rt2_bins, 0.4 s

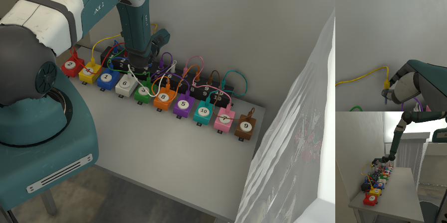R 624 390 894, 29 67 -68, 94 -7 33, 2, tips 18 35 124, 16 60 125, 7 45 63. Base. Camera -12 -411 1653, 46 48 -75, 79 -60 9

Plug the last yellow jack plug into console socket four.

0 129 128 92 129 128 128 255 128 129 128 128 127 128 128 128 128 128 128 128
